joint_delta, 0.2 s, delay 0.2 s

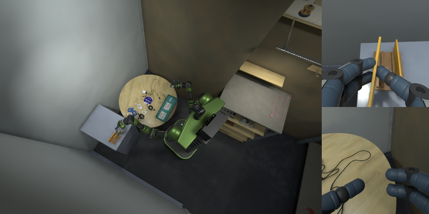R joints 29 2 130 59 -92 68, 565 -329 215, 84 -7 -53, -9 -100 0, 27, tips 0 -23 130, 12 21 130, -12 21 130. L joints 22 31 113 -27 -89 131, 537 578 318, -17 77 -61, 99 16 -6, 0, tips 0 8 144, 12 -8 146, -12 -8 146. Torso joints 282. Base. Camera -14 525 1984, 24 -27 -93, -73 -69 1

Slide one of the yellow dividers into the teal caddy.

R500500500500500500501t500500500i500500500m500500500 L399413678544414444500t500485493i500512494m500512494 B500500500
